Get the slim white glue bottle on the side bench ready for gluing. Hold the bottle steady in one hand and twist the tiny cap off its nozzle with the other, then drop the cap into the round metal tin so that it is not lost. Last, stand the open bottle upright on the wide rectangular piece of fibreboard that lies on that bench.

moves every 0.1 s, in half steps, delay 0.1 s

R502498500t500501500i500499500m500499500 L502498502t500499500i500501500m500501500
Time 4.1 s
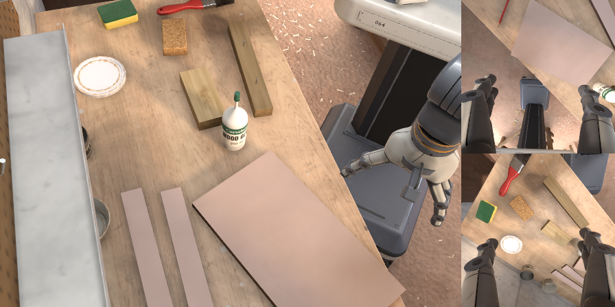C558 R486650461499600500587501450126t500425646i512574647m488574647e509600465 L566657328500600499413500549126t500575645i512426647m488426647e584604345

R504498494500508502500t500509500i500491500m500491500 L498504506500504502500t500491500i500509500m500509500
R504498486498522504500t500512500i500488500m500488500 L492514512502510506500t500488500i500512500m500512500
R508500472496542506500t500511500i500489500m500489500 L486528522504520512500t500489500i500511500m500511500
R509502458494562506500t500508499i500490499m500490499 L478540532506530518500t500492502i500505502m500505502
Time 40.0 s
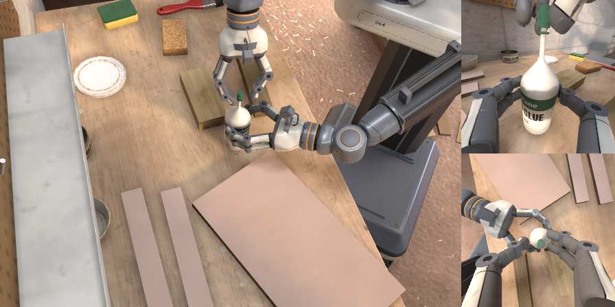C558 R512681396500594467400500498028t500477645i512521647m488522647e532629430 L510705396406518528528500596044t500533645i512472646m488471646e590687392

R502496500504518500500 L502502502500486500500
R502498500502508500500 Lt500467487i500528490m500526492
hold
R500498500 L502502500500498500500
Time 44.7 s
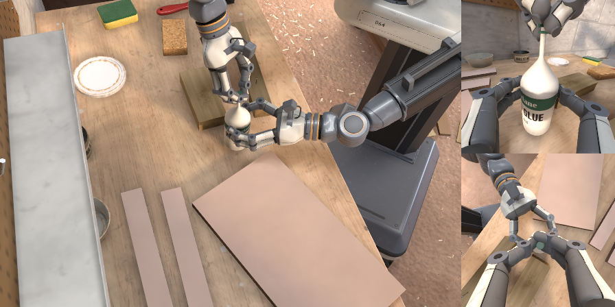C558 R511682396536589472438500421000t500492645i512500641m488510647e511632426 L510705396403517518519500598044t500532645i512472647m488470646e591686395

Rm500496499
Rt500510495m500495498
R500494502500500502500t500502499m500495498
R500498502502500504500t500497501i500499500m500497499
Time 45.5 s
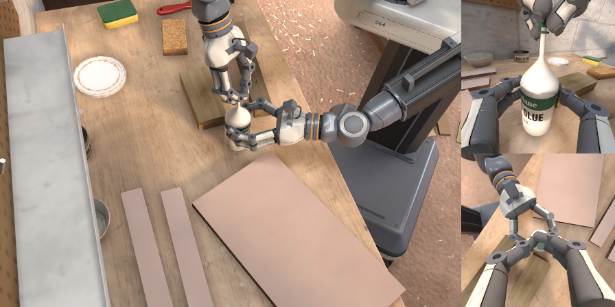C558 R511682397530591473432501427002t500489645i512502640m488515648e515630427 L510705396403517518519500598044t500532645i512472647m488470646e591686395

R508494500518576512500i500520505m500506498
R508494498520588512500t500494500i500521505
R506496498518590508500t500497500i500512503m500501499 L500502500
R504496498514584504500i500501501m500499500
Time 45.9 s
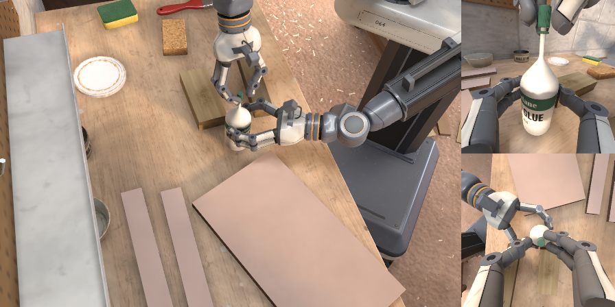C558 R512681397510596474406501466021t500482645i512519645m488520646e526628427 L510705395403517518519500598044t500532645i512472646m488470646e591686395

R502496498510558502500i500496500
R502498498506532500500
R502498500502512500500
hold
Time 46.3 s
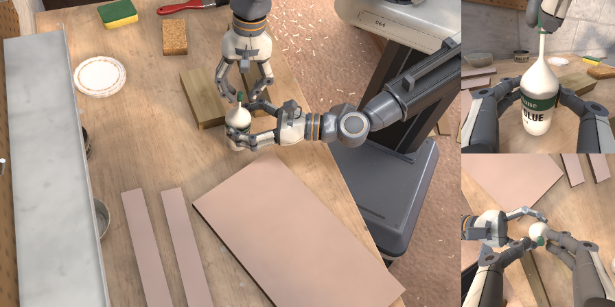C558 R512681396498598479400500509023t500480645i512520646m488520646e532627424 L510705395403517518519500598044t500532645i512472646m488470646e591686395

hold
R500498500500500500500 Li500529489
Rt500506500i500492500m500494500
Rt500514498i500486498m500489500
Ri500486498
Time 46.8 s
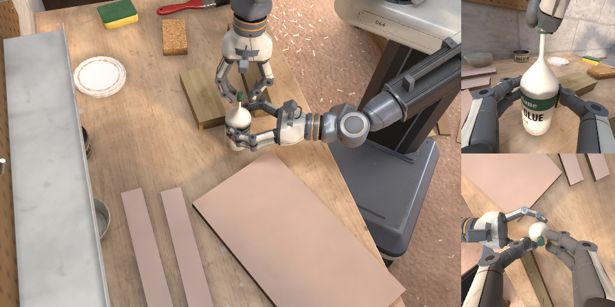C558 R512681396498598480401500510017t500483645i512516646m488517646e532627424 L510705395403517518519500598044t500532645i512472646m488470646e591686395

Rm500493500
Rt500507499i500492498
Rt500510498i500488496m500497500
Rt500513496i500485494m500496500
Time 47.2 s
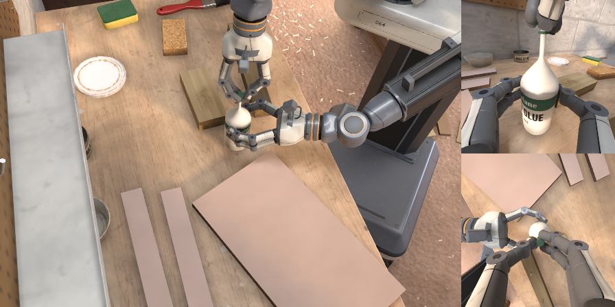C558 R512681396498598480401500510001t500491645i512509646m488510647e532627424 L510705395403517518519500598044t500532645i512472646m488470646e591686395

Rt500515494i500482492m500495499
Rt500516492i500483491m500493498
Rt500515491m500491497
hold
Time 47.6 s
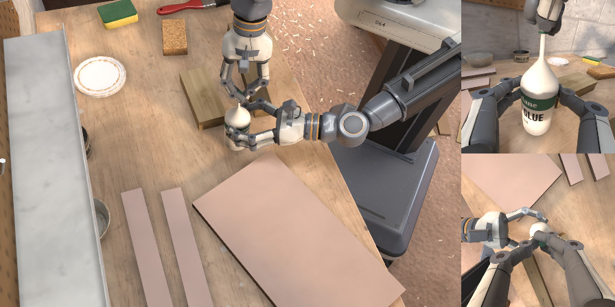C558 R512681396498598480401500510000t500496645i512496641m488510648e532627424 L510705396403517518519500598044t500532645i512472646m488470646e591686395

Rt500497499i500513505m500498498
Rt500493501i500519508m500502499
Rt500493501i500516507m500503500
Rt500498501i500505503m500500501
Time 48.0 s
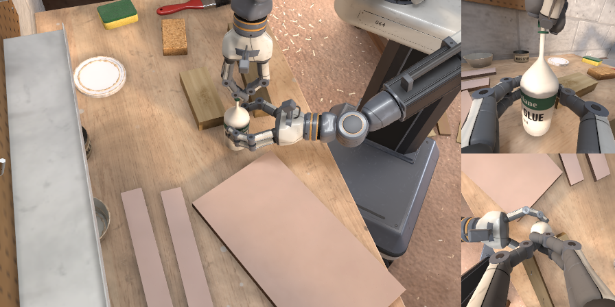C558 R512681396498598480401500510000t500496642i512496640m488506646e533627424 L510705396403517518519500598044t500532645i512472646m488470646e590686395

Rt500501501i500501500
R498498502498500500500t500499500i500503500m500501500
R498496502496500500500t500496500i500505500m500503500
R498496502488500498500t500494500i500507501m500505500
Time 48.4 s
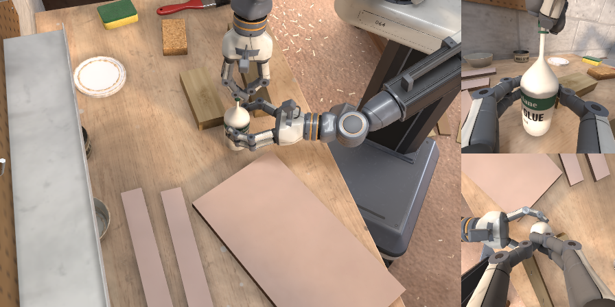C558 R512681396498598478401500510000t500495642i512495639m488506646e532627425 L510705396403517518519500598044t500532645i512472646m488470646e590686395

R498496502478498494500t500485502i500519505m500514501
R498496504464498492500t500484503i500523507m500517501
R498498506452498493500t500484504i500525508m500517501
R496502508442496493500i500524508m500515501
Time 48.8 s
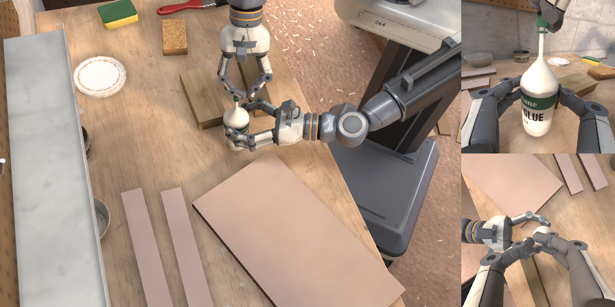C558 R512680397503590457401507508012t500481644i512504639m488516645e531631436 L509705395403517518518499598044t500532645i512471647m488470646e590686395

R496504506434494493500t500497501i500524509m500512501
R494504506434494497500i500525509
R492506504438496499500i500526509m500507502
R494506500452498501500t500501500i500527508 Lt500468488i500531487
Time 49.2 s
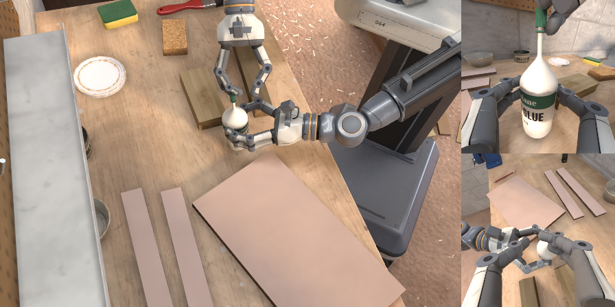C558 R512680398507562422401511499022t500478645i512511643m488524646e531644454 L509705395403518518518498598044t500532645i512470647m488470646e590686395

R494504498468498502500i500526507m500503501
R496502496484498502500i500525506m500500501
R498500496492500500500i500524505m500497500
Rt500501500m500494500
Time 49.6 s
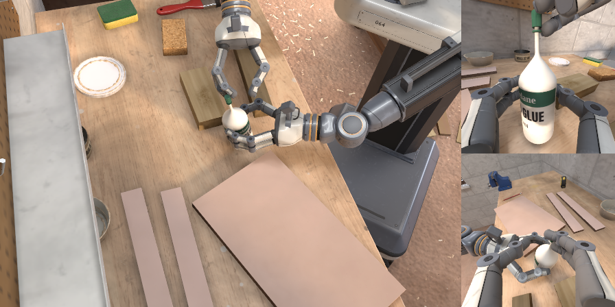C558 R511681398507549413400509497028t500479645i512519647m488529648e531650459 L509705395403518518518498598044t500531644i512469647m488470646e590686395

Rm500491499 Lt500470489i500534486m500526493
Rm500489498
Rm500487498
Rt500496500i500525501m500490497
R502498498t500493501i500528501m500492497
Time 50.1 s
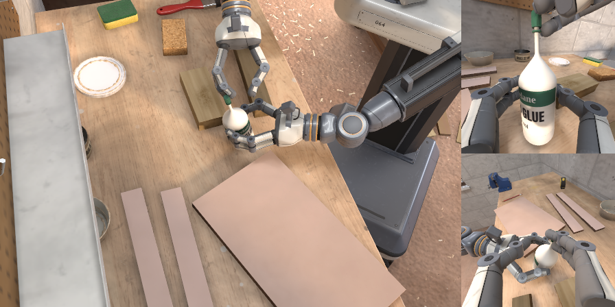C558 R511681398507549413400509497028t500479645i512519647m488529649e531650459 L509705395403518518518498598044t500531644i512469647m488470646e590686395

R504496504t500494500i500530500m500491496
R504494512i500527500m500492497
R502494518i500516499m500501500
R498494518i500503499m500504501
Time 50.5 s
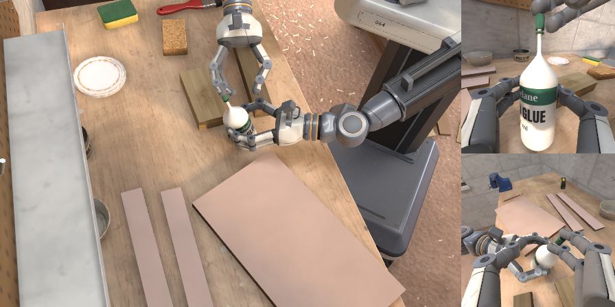C558 R512680400507549413400509497044t500473645i512547648m488521645e532650461 L510706396403518518518499598043t500531645i512470647m488472646e591686395

R492496516i500484499
R486498512i500480499m500503501
R482500506i500483499
R486500500
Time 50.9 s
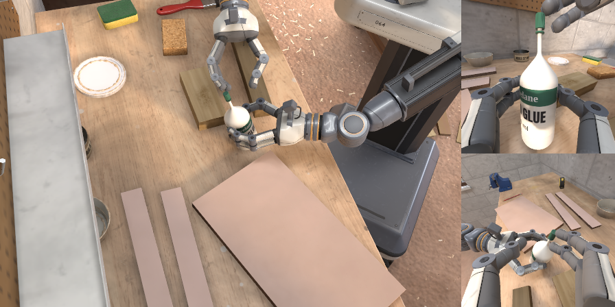C558 R509680403507549413401510497038t500473645i512530647m488525646e529650463 L510706396403518518519500598043t500532645i512471646m488472646e591686395

R492500496
R498498498i500498500
R500498500
hold
hold
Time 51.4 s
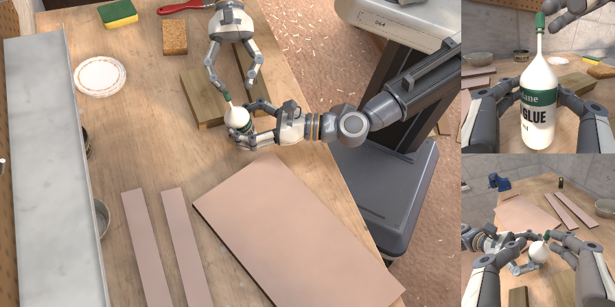C558 R508680403507549413401510497036t500473645i512526646m488526647e528650462 L510706396403518518519500598043t500532645i512471646m488472646e591686395

R494498498500498500500t500503500i500497500m500497500
R486496494500496500500t500504500i500496500m500495500
R482496488500494500500t500504500i500496500m500495500
R486496482t500504500i500496500m500495500
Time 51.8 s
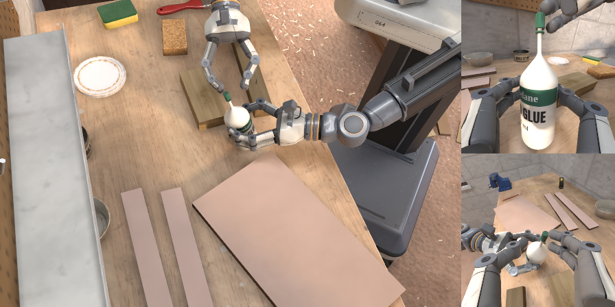C558 R505680401510549413401510494029t500476645i512523646m488522647e524650461 L510706396403518518519500598043t500532645i512471646m488472646e591686395

R492498478i500498500m500498500
R500498480t500513496i500490497m500490497
R510496486t500504499i500497499m500497499
R518496494t500512496i500491498m500490497
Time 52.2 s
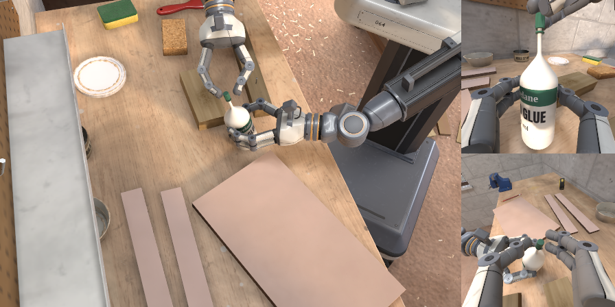C558 R505680397510549413401510494014t500485643i512516645m488515645e523650458 L510706396403518518519500598043t500532645i512471646m488472646e591686395

R524496498t500495503i500503502m500504502
R528496500500502500500i500503502m500505502
R530496500t500492503
R528496500500502500500m500502500
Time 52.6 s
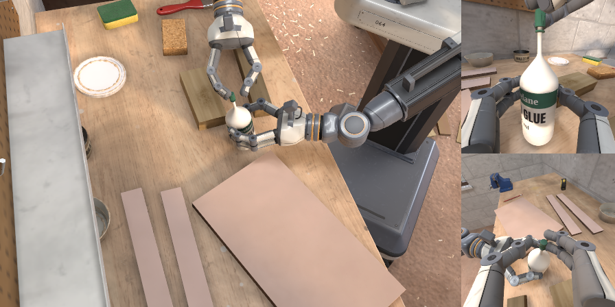C558 R510679397509549413401509495022t500481646i512518647m488522647e528650458 L511705395403517518518500598043t500532645i512471646m488472646e591686395

R524498500500502500500m500498500
R522498498500502500500m500496499
R516500498m500494499 Lt500468489i500530489m500523493
Rm500492499
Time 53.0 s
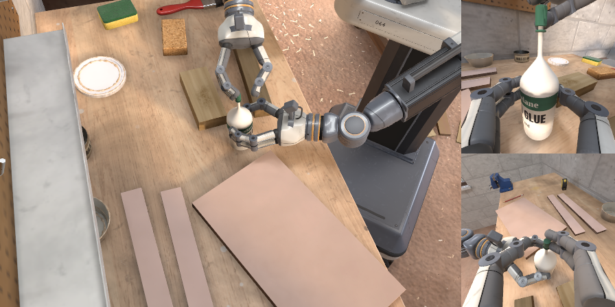C558 R513679397507549413400509497025t500480646i512519647m488525648e532649458 L511705395403517518518500598043t500532645i512472645m488472647e591687395

R498502500m500491498
R490504500m500490498
R492504500m500491498
R498502500m500492498
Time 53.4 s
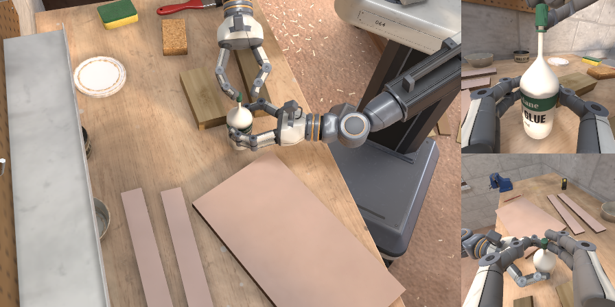C558 R512680397508549413400509496023t500480646i512519647m488521647e532650458 L510705395403517518519500598043t500532645i512472645m488472647e591687395

Rm500493498
R502500500
hold
R502500500
hold
R504500500 L500502500500500502500
R506500500 L502502502500500504500
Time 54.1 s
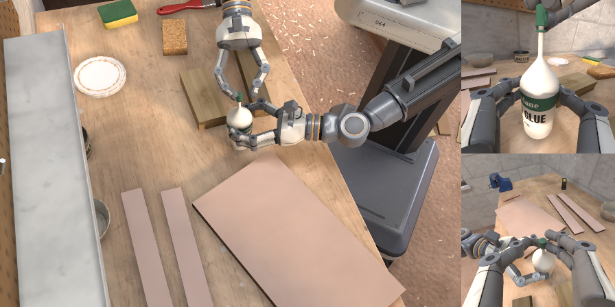C558 R512680397508549413400509496022t500480646i512519647m488519646e531650458 L511705395403516518519500598043t500532645i512472645m488472647e591687395

R508502502 L504502502498500508500
R508502502 L506504502498500510500
R508500502m500497499 L504502502498500508500
R506500500 L504502500500500504500
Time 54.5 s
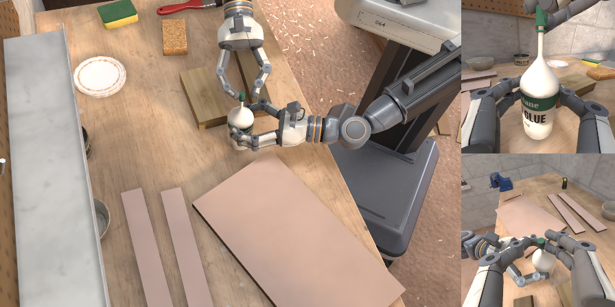C558 R513681397508549413400509496020t500480646i512519647m488516646e532651459 L512706396402510518519502598043t500532645i512472645m488472647e593691395

Rm500499500 L502502500500500502500
R502498500 Lt500468488i500529490m500524492
Rm500501500
Rm500501500
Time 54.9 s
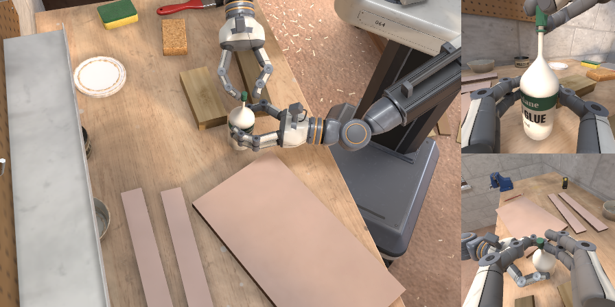C558 R514681397508549413401509496021t500480646i512519647m488516646e533651459 L512706396402508518519503598043t500532645i512472645m488472647e593691395

hold
Rm500501501
Rt500505500i500496500m500501501
R500498500502502500500t500506500i500495500
R500498498504502500500t500506500i500495500m500501500
R500496498t500506500i500495500
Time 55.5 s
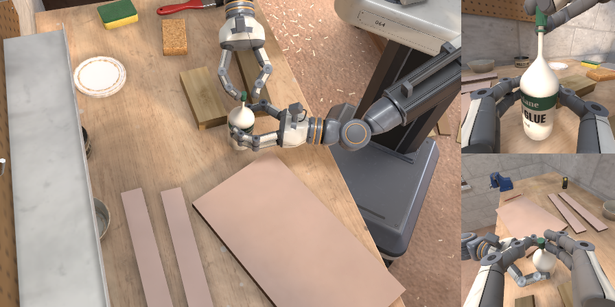C558 R513681397507550414400509497016t500484646i512515647m488518647e533650458 L512706396402508518519503598043t500532645i512472645m488472647e593691395

Rt500506500i500495500
Rt500506500i500495500
Rt500506500i500495500
Rt500501500i500494500
